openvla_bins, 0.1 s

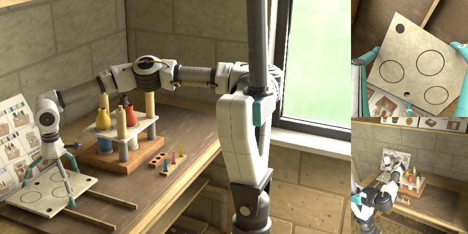R -393 249 1580, 4 88 47, -47 43 -77, 175, tips 0 -96 198, 104 60 184, -105 61 183. Base. Camera 887, -2 -91 -41

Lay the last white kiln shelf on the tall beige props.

128 129 128 128 128 128 255 128 137 131 118 122 133 139 122 133 128 128 128
